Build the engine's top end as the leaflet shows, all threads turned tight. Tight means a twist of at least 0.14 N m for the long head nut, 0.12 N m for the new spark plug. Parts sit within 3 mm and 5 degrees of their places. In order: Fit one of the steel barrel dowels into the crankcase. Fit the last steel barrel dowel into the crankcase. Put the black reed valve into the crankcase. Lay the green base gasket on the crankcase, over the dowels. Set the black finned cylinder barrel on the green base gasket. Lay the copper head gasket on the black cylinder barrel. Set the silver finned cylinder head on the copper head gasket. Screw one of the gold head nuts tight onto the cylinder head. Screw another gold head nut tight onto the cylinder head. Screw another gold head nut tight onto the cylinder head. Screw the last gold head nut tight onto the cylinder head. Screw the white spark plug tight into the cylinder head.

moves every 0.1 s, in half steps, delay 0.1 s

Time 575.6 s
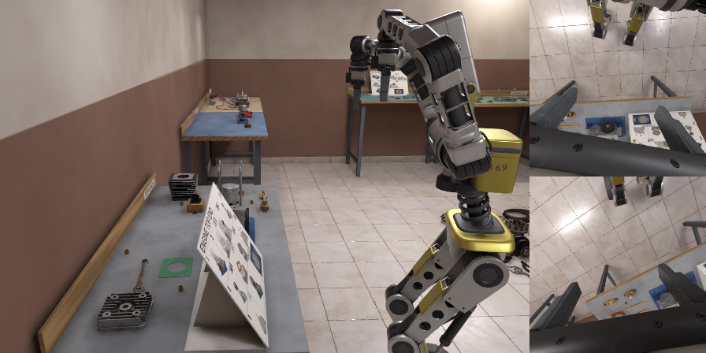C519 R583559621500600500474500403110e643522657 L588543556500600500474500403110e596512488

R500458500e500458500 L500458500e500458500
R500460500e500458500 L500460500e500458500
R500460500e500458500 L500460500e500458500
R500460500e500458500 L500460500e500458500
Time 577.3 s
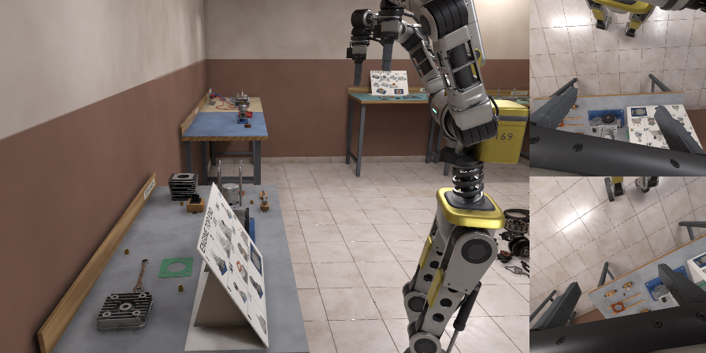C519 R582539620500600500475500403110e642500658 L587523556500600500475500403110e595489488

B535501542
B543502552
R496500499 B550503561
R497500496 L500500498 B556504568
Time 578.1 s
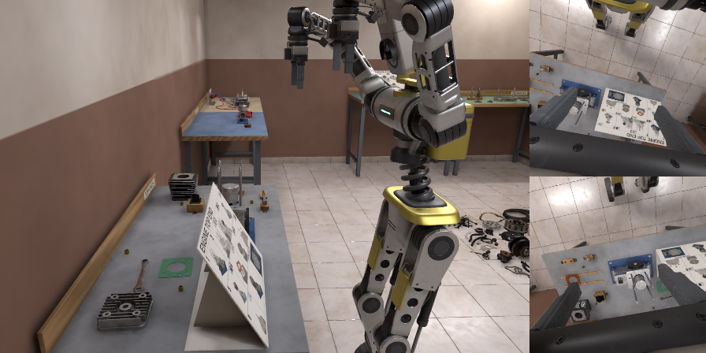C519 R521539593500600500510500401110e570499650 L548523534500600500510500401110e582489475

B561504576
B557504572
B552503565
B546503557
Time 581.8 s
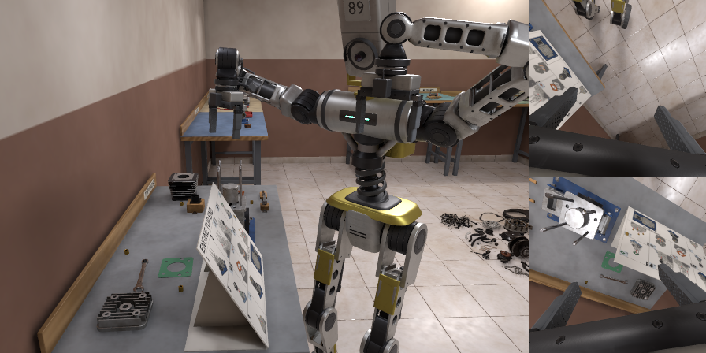C519 R465572544492599493563500423110e472537618 L563554460499600500572501431110e633510444

R443572565497516506460 L544560433500500497500e548560484
R447570569497520506460 L538550444
R451570574498522504460e548572548 L529538458
R460566580500528503460 L515520478
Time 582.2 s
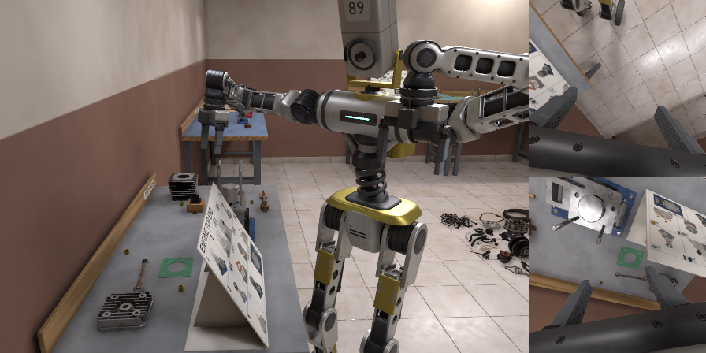C519 R453587558487599491554499416070e478557629 L572566446500600500572500431110e643523441

R468564588503534500471 L504506493
R479560591503538497500e560542537 L500500500
R489558596503540494500e564524538
R503552599502544490500e567514538
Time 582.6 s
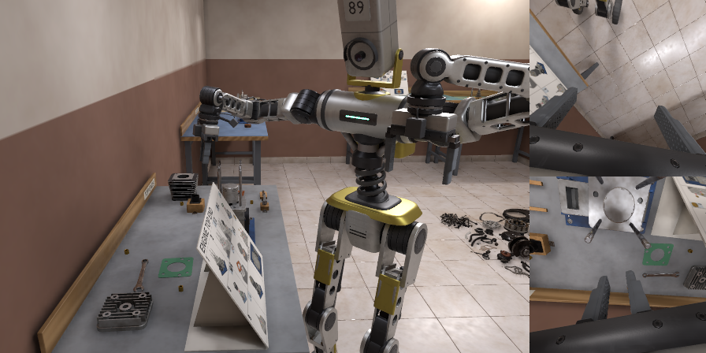C519 R446601577486599495533500406024e491568638 L574569443500600500572500431110e645526440

R514548602502548487500e566504534
R523546600500548486500e571496534
R529542600502548484500e566492529
R537540600500548483500e569502523
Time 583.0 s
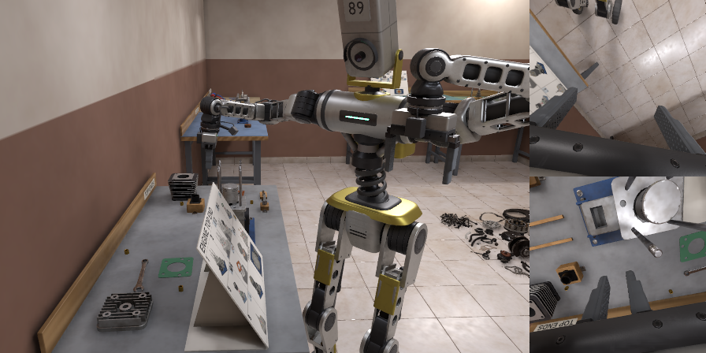C519 R449612598493600499500499400024e505570646 L574569443500600500572500431110e645526440

R543538597498548483500e569498520
R546538595495548483500e566488517
R547536593493546481500e559476516
R550536590492546483500e555478511
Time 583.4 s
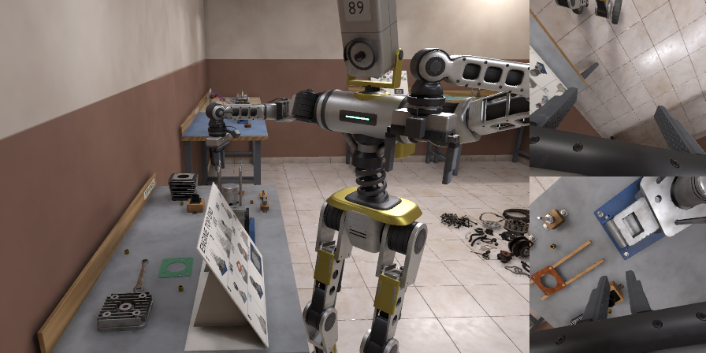C519 R457620619506600498465500407024e520569650 L574569443500600500572500431110e645526440

R551536589491546484500
R553538588488544484500e545490504
R554538586488542484500e537484504
R554540583488540487500e530484502
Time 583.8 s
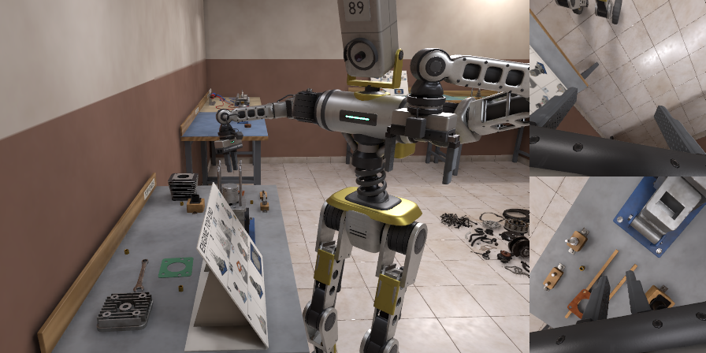C519 R468628638515598486435499424024e531565652 L574569443500600500572500431110e645526440

R555542581486540488500e514476503
R556544579486538488500e503470503
R556546579486536491500e499486501
R558550575486534491500e496520498
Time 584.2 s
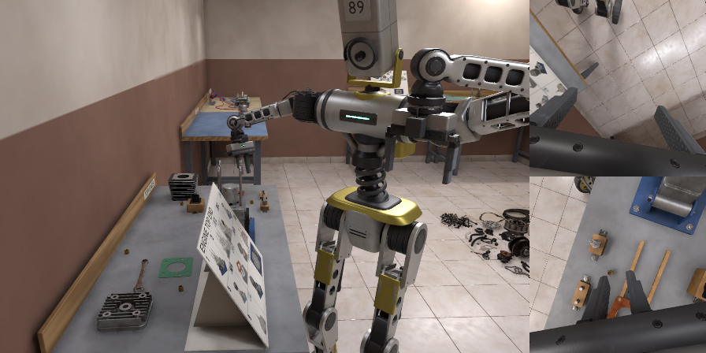C519 R480637656519594471416500446024e535560653 L574569443500600500572500431110e645525440

R558556569487532493500e499546493
R555562552490526496500
R550564538492518497500
R535554522496510498500
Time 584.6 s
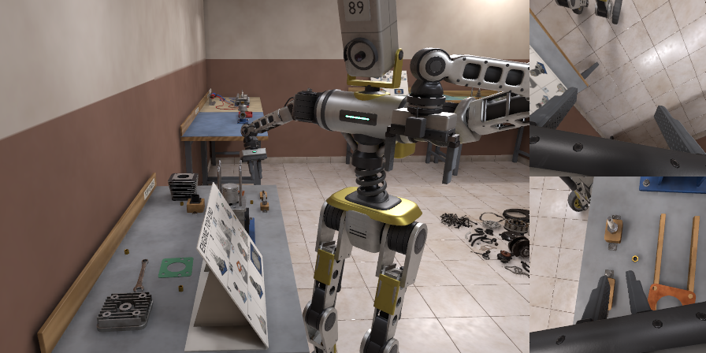C519 R492649670515589458406500467024e534568652 L574569443500600500572500431110e645525440

R518540510499504499500
R508524503
hold
hold
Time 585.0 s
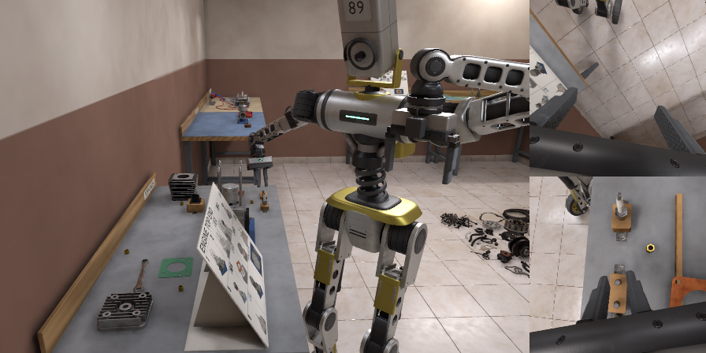C519 R498658673513588455404500471024e532575650 L574569443500600500572500431110e645526440

hold
E495508
E480532
E460565
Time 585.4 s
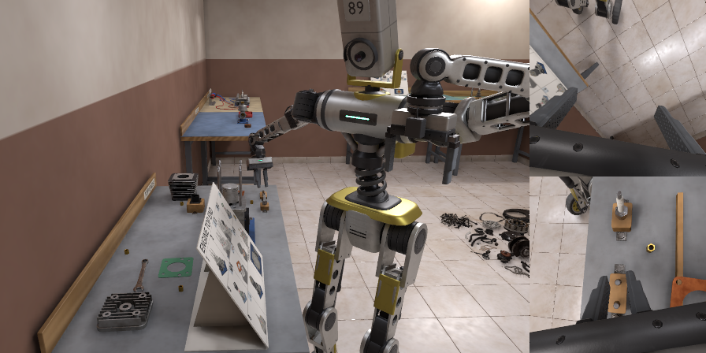C519 R497658673514588455404500471024e532575650 L574569443500600500572500431110e645526440

E442595
E432611
E435607
E449583
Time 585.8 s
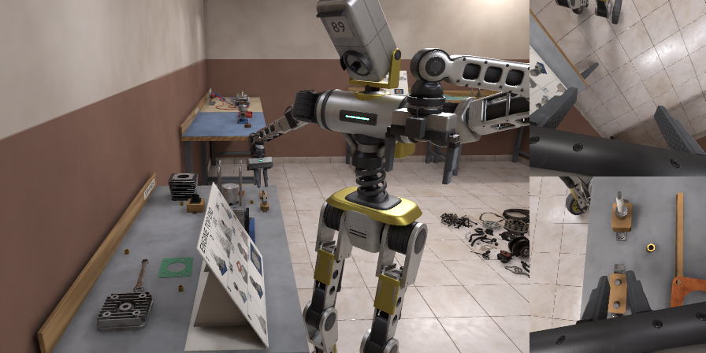C519 R497658673514588455404500471024e532575650 L574569443500600500572500431110e645526440

hold
hold
hold
hold
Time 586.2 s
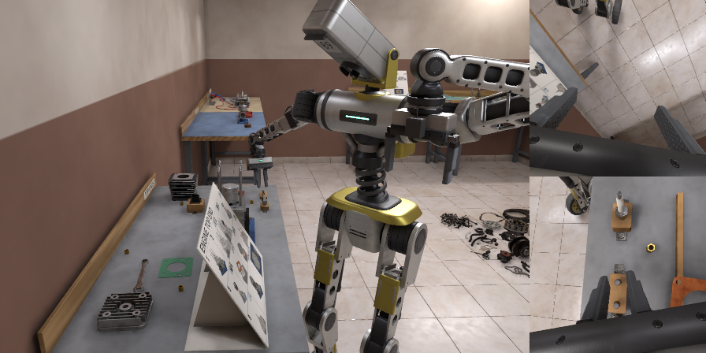C519 R498658673514588455404500471024e532575650 L574569443500600500572500431110e645526440

hold
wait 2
R504522500
R507540499
R504542500 L500500500
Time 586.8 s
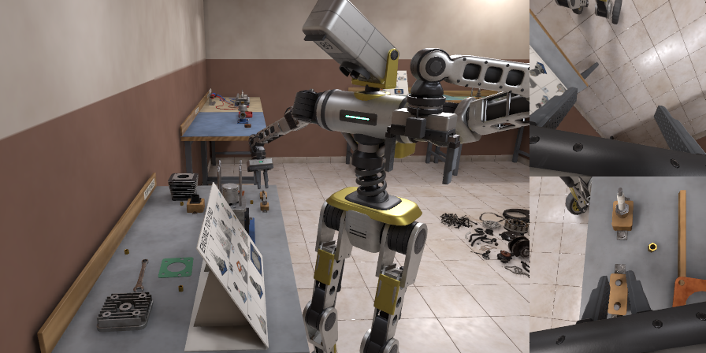C519 R498661673514588455404500471024e531576650 L574569443500600500572500431110e645526440

R502530501
R502514501
hold
hold
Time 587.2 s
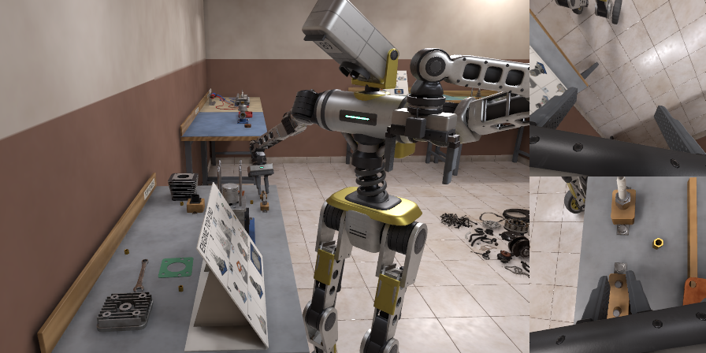C519 R499666673514588455404500471024e529581648 L574569443500600500572500431110e645526440

R500500500500502500476
hold
hold
hold
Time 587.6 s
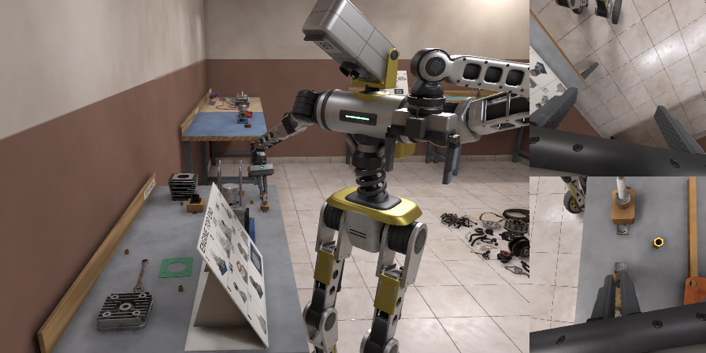C519 R499666673513588455404500472009e529581648 L574569443500600500572500431110e645526440

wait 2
R497482497
R492462490498502499500e527478508
R477448463494502499500
R465446436488504497500
